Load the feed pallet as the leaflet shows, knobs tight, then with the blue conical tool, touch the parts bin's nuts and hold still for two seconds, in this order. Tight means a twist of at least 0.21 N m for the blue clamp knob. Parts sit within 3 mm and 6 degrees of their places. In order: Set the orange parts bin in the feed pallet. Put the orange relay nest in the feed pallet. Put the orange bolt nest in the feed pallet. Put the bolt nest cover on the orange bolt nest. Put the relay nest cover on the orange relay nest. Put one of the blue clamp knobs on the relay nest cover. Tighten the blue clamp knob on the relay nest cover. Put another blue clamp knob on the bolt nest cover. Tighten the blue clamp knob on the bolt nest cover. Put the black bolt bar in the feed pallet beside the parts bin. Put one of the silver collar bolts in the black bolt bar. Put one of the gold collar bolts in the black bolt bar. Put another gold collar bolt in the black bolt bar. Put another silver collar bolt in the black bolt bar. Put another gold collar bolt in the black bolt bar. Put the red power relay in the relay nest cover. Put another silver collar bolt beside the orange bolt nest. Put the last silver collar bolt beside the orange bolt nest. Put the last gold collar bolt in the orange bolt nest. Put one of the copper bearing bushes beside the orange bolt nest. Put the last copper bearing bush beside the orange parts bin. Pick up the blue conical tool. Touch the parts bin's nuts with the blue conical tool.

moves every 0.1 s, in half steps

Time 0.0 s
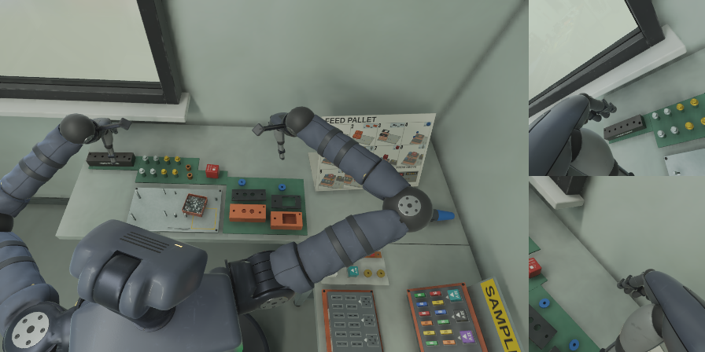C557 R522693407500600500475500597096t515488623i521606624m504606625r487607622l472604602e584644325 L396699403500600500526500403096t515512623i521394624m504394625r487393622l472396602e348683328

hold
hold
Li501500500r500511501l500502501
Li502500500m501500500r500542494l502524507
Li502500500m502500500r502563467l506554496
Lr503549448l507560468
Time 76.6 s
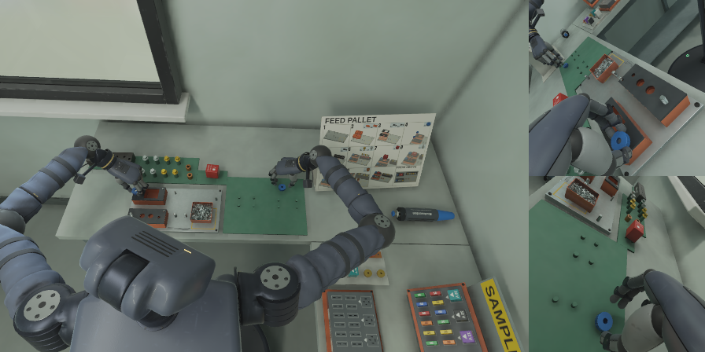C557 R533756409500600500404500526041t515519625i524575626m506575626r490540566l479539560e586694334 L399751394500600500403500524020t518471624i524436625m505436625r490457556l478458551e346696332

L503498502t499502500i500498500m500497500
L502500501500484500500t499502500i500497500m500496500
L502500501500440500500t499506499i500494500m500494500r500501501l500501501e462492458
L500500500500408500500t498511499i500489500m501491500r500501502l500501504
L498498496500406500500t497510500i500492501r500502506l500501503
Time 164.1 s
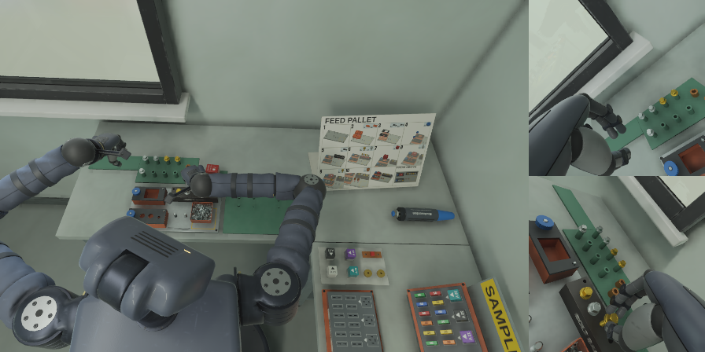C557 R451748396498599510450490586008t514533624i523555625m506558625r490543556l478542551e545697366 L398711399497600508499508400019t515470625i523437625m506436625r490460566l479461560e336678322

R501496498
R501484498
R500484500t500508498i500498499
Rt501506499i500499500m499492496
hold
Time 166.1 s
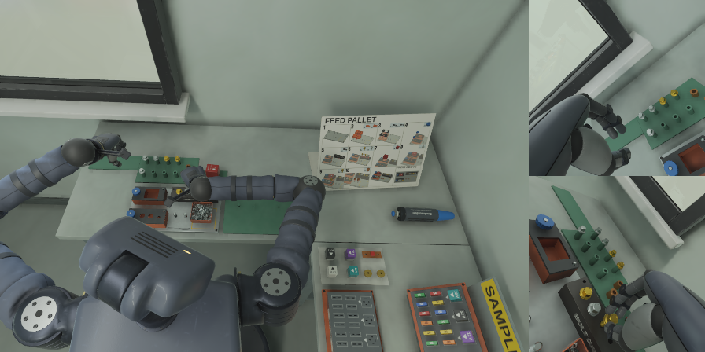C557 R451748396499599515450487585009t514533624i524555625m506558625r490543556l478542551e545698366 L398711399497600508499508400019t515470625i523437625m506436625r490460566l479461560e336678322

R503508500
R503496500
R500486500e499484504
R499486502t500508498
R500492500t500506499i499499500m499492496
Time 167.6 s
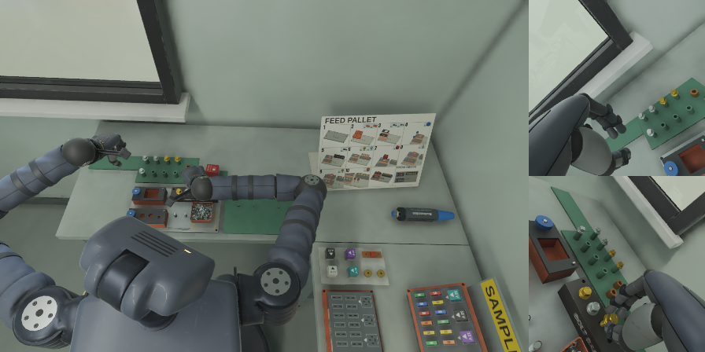C557 R451747396498599514450486585009t514533624i523555625m506558626r490543556l478542551e546698366 L398711399497600508499507400019t515470625i523437625m506436625r490460566l479461560e336678322

R500510500
R501510498t500508498i500498499
Rt500509498i500497499m500492496
Rt500510498m500491496
Rm500490495
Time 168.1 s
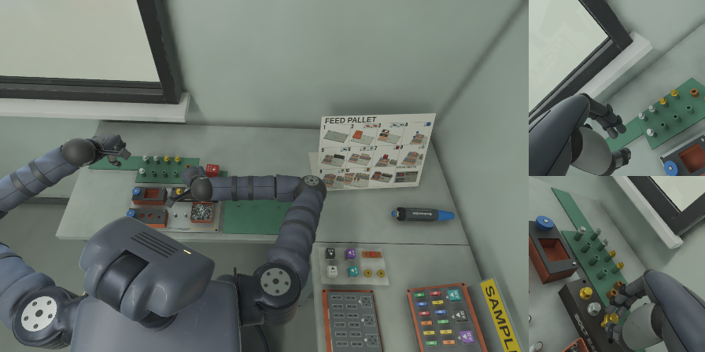C557 R451748396497599515450486585008t514533624i524555625m506558626r490543556l478542551e546698366 L398711399497600508499508400019t515470625i523437625m506436625r490460566l479461560e336678322

hold
R502506501t501509497m500491495
R500502500
R499500502m499490495
R499498502
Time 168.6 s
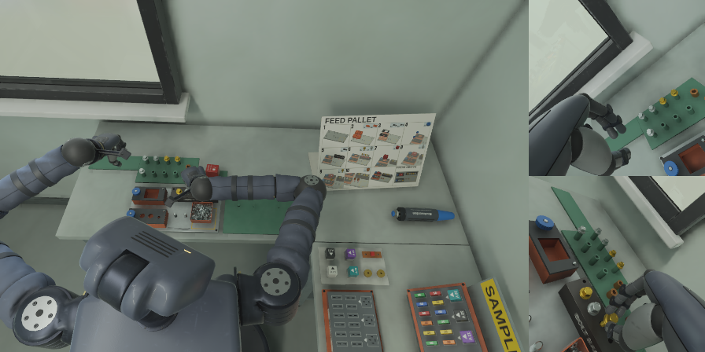C557 R451748396498599514450487585008t514533624i524555625m507558626r490543556l478542551e546698366 L398711399497600508499507400019t515470625i523437625m506436625r490460566l479461560e336678322

Rt501506499i499499500m499492496
hold
hold
Rt501507498i500499499
hold
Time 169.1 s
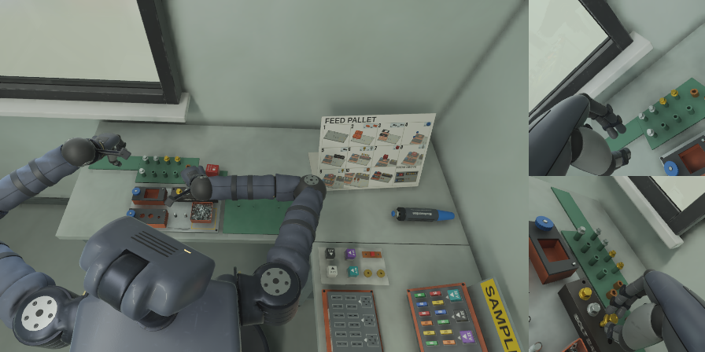C557 R451747396498599514450487585009t514532624i523555625m506558625r490543556l478542551e546698366 L398711399497600508499508400019t515470625i523437625m507436625r490460566l479461560e336678322

hold
R501502498
R501504498
R500506500
R500506500
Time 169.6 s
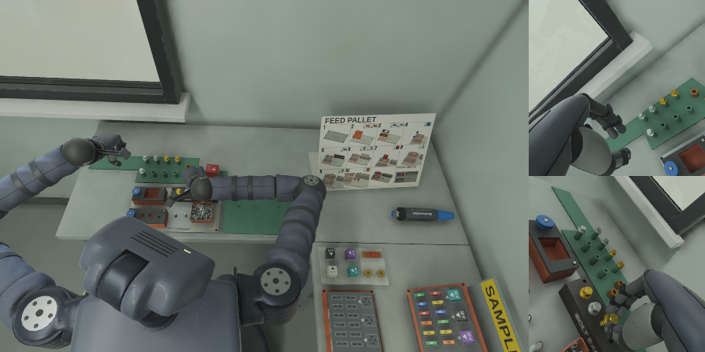C557 R451748396498599514450487585009t514533624i524555625m506558625r490543556l478542551e546698366 L398711399497600508499508400019t515470625i523437625m506436625r490460566l479461560e336678322

R500506500
hold
hold
hold
R500510500 L507524523t500502500i500497500m500497500
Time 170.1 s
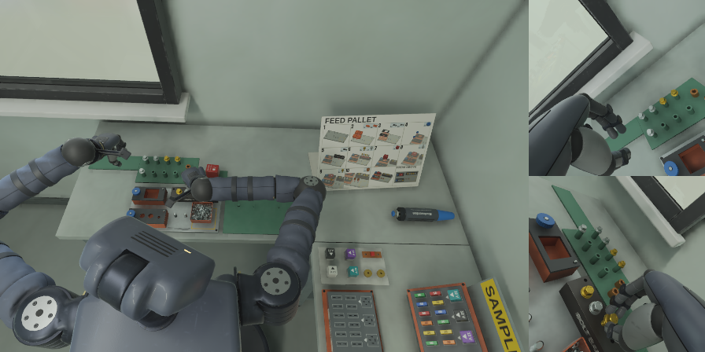C557 R451749396498599514450486585009t514533624i524555625m506558625r490543556l478542551e546699366 L398711400497600508499508400019t515471625i523437625m507436625r490460566l479461560e336678322

R501520498 L513546548501500498500
R500522500 L516562564
R500516500t501505499i500499500m500494498 L520566569501500498500
R500506500t500502500m500498499 L521568570
Rt500499500i500501500m500501500 L518568570502498497500
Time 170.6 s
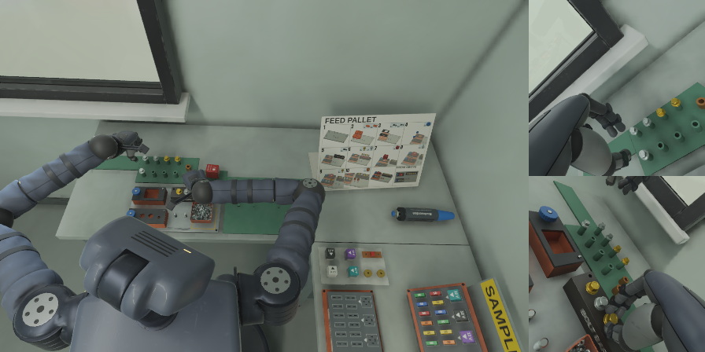C557 R451753396498599514450487585010t514532624i524555625m506558626r490543556l478542551e545701365 L403729418498600508499508400024t515472625i523434625m507433625r490460566l479461560e345686332

Rt500498500i500502500m500502500 L518568570e543526542
R500496500t500496500i500504500m500504500 L518566568
R504474501t500496500i500504500e505480504 L517558559501500498500
R512450504t500498500i500505500m500504500r500499501l500500501e515464504 L514552547
R537438511t501501500i500504500r500498504l500500503 L508546529
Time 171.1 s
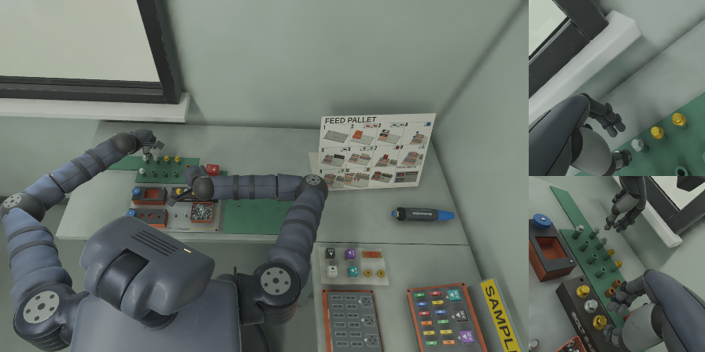C557 R453746397498599514450486585019t514528624i524561625m506563626r490542557l478542552e547697366 L408746434500600507500507400024t515472625i523434625m507433625r490460566l479461560e357693342

R562436518i500503500r500499503l500499503 L503538515503500500500
R575436524i500502500r500499506l501498505 L502520507
R580438527l501499503
R583438527r500500504l500500503 L500500500
R581436526r500500502l500500502e569458458
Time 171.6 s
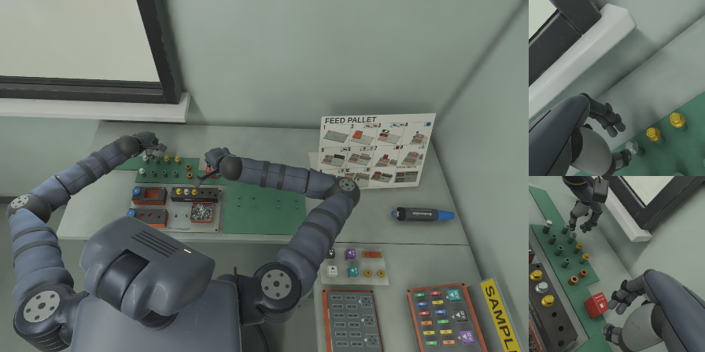C557 R475728404497599514450486585019t515530624i524563625m506564626r490541564l478540557e565687358 L408750435500600508500508400024t515472625i523434625m507433625r490460566l479461560e359696343

R580438527r500500502e559460457
R577440528e551468458
R570446524l501500501e542476462
R561454520r500499501e533482468 Le500502500
R549464516l501499501
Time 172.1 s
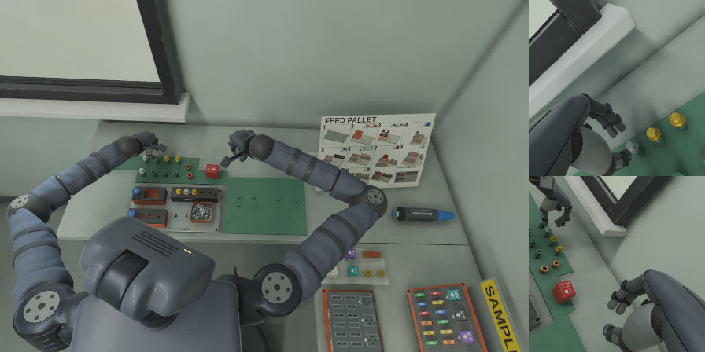C557 R494714410497599514450486585019t515530624i524564625m506564626r490540566l479540559e578679347 L408750435500600508500508400024t515472625i523434625m507433625r490460566l479461560e359696343

R536472513
R519484508
hold
hold
hold
L500510500
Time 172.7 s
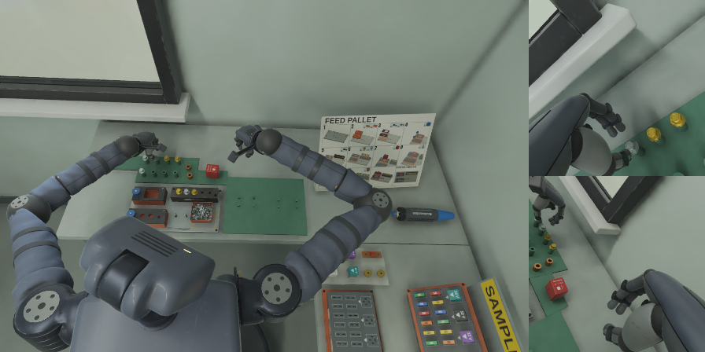C557 R497711411498599514450487585019t515530624i524564625m506564626r490540566l479539560e581677344 L408750435500600508500508400024t515472625i523434625m507433625r490460566l479461560e359696343

L500520500
L500524500
L500524500t500495500i500504500m500504500
L501518498t500494500m500505500
L501512498t500494500i500505500m500505500
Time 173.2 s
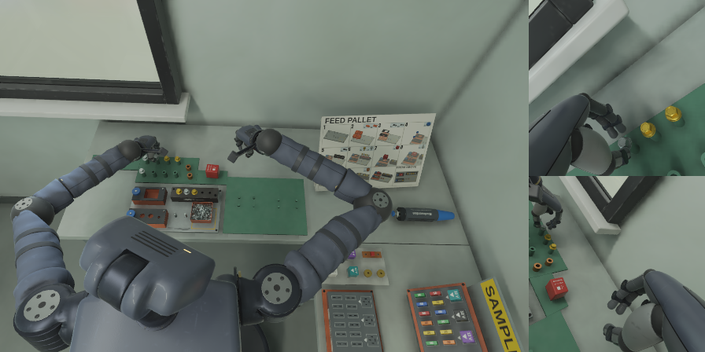C557 R497711411498599514450487585019t515530624i524564625m506564626r490540566l479539560e581677344 L408755435500600508500508400017t515469625i523437625m507437625r490460566l479461560e360699343

L500506500t500495500i500505500m500505500
Lt500495500i500505500m500505500
L500502500t500501500i500505500m500505500
Lm500501499
Lt500493498i500501499m500503498
